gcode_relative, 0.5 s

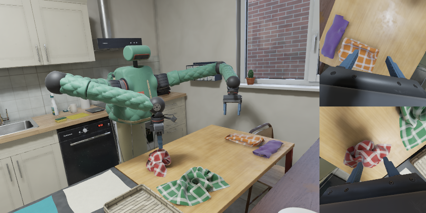R 699 -299 273, 0 0 -100, 83 -56 0, 59. L 775 255 321, 14 -32 -94, -97 -25 -6, 79. Base. Camera 1498 -898 707, -77 60 -23, 63 78 -8

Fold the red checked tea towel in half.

T1 G91 G1 X21.4 Y-15.1 Z-16.3 A0.0 B-0.1 C-18.7 S59.5
T2 G91 G1 X-38.2 Y-24.5 Z16.1 A-11.1 B-2.2 C8.0 S72.4
